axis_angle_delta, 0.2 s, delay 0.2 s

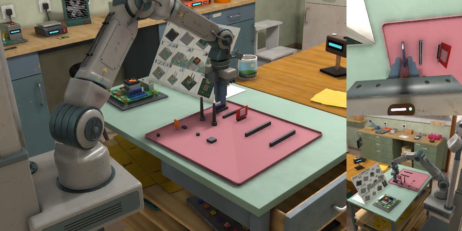R 628 93 53, 0 0 -100, 11 -99 0, 16. Base. Camera -265 -983 626, 49 77 -41, 83 -56 -6

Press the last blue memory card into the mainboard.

position: 0.0 0.1 -1.6
base: 0.0 0.0 0.0
